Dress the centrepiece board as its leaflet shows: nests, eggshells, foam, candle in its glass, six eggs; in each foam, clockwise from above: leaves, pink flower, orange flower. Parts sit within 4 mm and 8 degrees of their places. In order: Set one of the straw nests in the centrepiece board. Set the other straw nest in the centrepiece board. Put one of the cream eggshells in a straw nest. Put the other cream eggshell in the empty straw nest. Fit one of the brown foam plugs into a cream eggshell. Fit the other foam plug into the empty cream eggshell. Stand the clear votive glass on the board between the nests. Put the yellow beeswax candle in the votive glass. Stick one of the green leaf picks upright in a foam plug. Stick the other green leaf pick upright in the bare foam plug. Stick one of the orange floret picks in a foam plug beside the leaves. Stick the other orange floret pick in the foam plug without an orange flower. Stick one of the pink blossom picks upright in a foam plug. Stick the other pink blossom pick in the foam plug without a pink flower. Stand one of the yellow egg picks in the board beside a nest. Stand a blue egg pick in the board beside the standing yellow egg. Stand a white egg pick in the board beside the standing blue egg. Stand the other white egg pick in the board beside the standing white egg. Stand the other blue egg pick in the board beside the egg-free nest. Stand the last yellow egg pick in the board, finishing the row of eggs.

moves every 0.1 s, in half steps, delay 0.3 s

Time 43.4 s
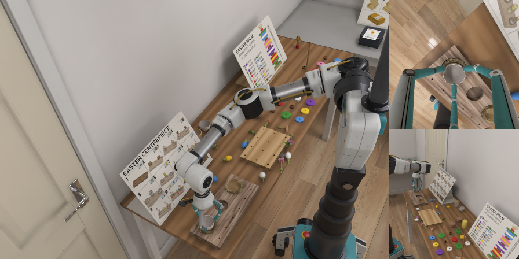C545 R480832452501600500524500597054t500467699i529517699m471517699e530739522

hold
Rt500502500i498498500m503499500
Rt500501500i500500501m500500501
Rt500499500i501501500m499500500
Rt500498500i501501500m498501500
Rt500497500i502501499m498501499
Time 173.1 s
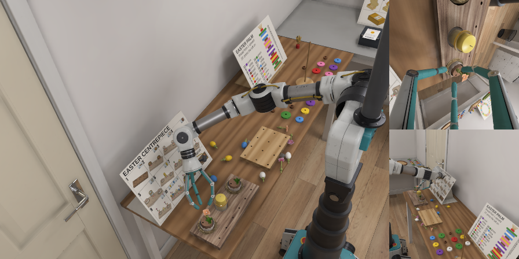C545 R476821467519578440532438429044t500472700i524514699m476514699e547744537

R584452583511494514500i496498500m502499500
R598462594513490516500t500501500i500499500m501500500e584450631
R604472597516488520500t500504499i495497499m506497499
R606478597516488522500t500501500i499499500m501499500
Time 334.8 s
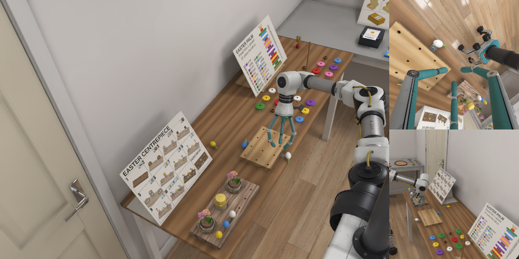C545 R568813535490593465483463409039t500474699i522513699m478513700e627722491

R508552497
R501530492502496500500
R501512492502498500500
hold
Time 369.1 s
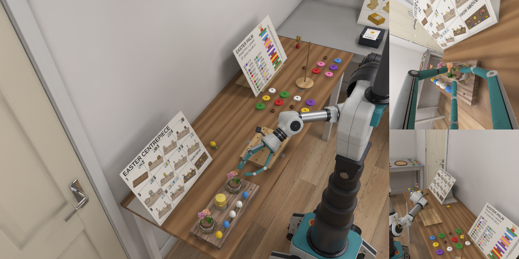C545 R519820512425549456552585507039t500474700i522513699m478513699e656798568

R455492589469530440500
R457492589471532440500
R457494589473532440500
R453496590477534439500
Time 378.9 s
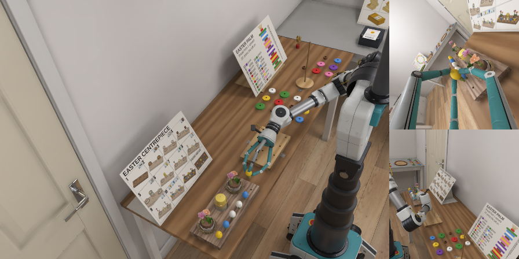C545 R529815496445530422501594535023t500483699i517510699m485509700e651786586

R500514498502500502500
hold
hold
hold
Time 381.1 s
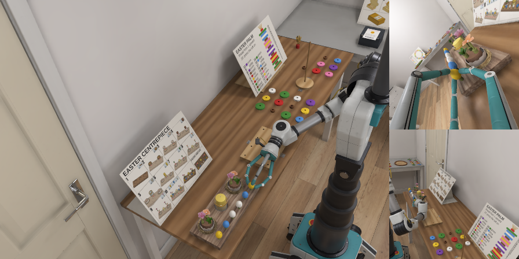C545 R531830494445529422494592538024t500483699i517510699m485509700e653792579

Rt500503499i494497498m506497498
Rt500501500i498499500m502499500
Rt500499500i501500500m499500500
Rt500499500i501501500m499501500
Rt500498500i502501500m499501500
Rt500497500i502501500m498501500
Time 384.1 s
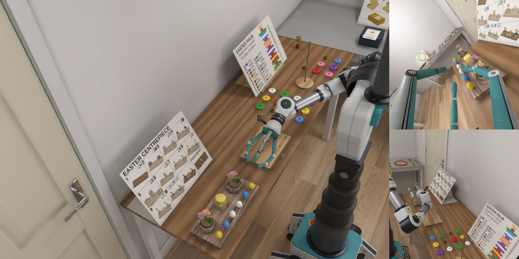C545 R533802502445529422495592538045t500471699i525515699m475515699e654778595

hold
hold
hold
hold
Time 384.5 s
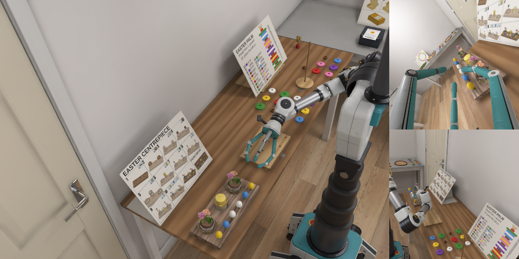C545 R533802502445529422494592538045t500471699i525515699m475515699e654778595

hold
hold
hold
hold
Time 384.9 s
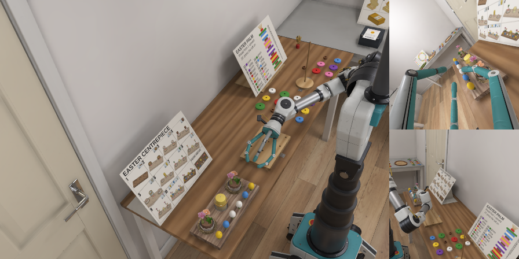C545 R533802502445529422494592538045t500471699i525515699m475515699e654778595

done
